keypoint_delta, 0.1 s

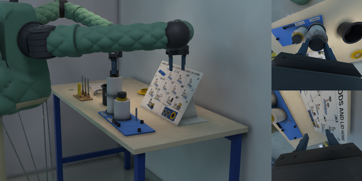R 216 416 2145, 0 100 0, 94 0 35, 58. L -116 449 2238, 0 100 0, 6 0 100, 49. Base. Camera 697, 0 24 97, 100 0 0

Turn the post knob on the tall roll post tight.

R500500500 L501500500526501482472501519 B500500500
